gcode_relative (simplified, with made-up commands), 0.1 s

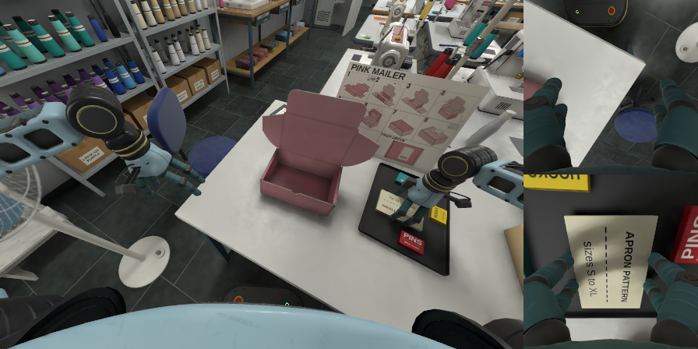R 402 -428 821, 0 0 -100, -87 49 0, 84, tips 19 -49 131, 19 50 131, -19 50 131, -19 -50 131. L 360 242 951, 0 -17 -98, 0 98 -17, 112, tips 19 66 131, 19 -66 131, -19 -66 131, -19 66 131. Base. Head 3 53. Camera 127 3 1331, 60 3 -80, 6 -100 0

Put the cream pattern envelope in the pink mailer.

T1 G91 G1 X-0.8 Y0.7 Z12.3 A0.0 B0.0 C0.0 S68.6
